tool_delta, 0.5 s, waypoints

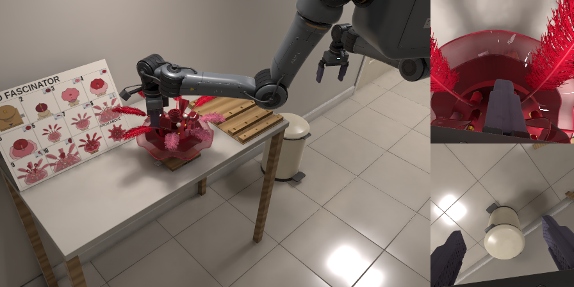R 544 814 1474, 0 100 0, -97 0 -23, 94. L -157 763 1015, 0 100 0, -19 0 98, 0. Base. Camera 1703, 3 63 77, 100 -5 0

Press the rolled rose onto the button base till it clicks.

R500500500 L501503500500500505500 B500500500
